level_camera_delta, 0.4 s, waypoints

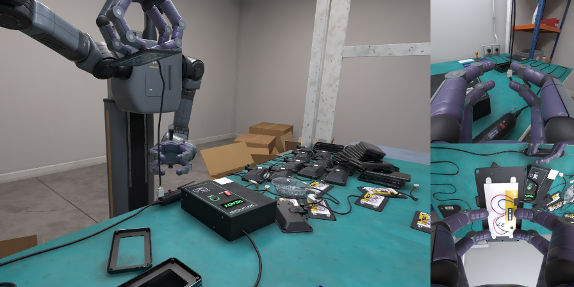R -132 -46 560, 17 98 -7, 63 -5 78, 43, tips 22 -32 157, 22 30 156, -22 30 156, -22 -32 156. L -120 238 768, 16 0 -99, -99 0 -16, 30, tips 22 25 176, 22 -24 176, -22 -25 176, -22 24 176. Camera 374, 1 22 98, 100 -4 0

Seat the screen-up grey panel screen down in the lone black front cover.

R500500500500500500485t500509496i500488496m500487494r500513495 L500500500500500500501t500500500i500500500m500500500r500500500
